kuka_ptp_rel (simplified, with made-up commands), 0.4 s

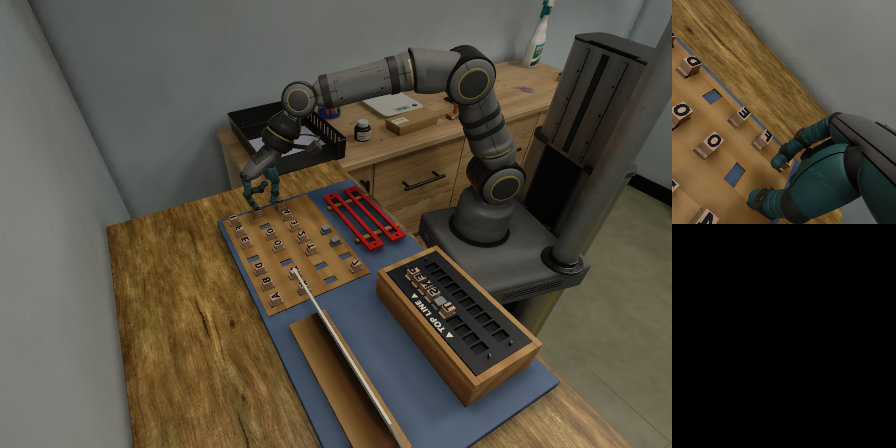R joints 9 20 -2 82 19 45 -32, 585 -38 76, -1 0 -100, 98 21 -1, 10, tips 18 20 105, 18 58 105, 4 28 69. Torso joints 380. Base. Camera 601 609 550, -19 -73 -65, -96 27 -1

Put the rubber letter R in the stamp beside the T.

PTP_REL {A1 1.41, A2 2.09, A3 0.46, A4 -0.41, A5 1.32, A6 -1.11, A7 -2.68}
